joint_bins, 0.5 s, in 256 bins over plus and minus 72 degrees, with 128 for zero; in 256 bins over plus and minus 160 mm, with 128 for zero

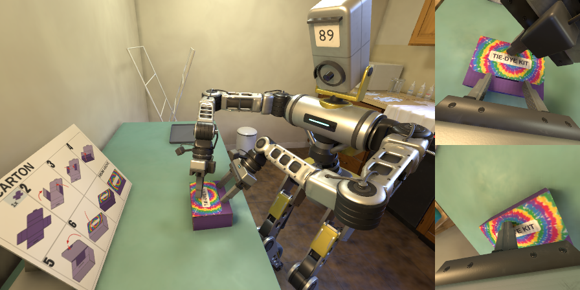R joints 91 41 -96 99 -95 65 102, 509 -122 72, 25 25 -94, -65 -68 -35, 0. L joints 79 9 -93 109 -141 81 80, 436 -91 71, 60 -26 -76, -40 -92 0, 66. Torso joints 358. Base. Camera 777 364 526, -51 -74 -44, -83 56 3

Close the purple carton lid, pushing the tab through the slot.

134 135 132 133 134 134 126 70 134 133 133 136 136 133 127 164 129 128 128 128
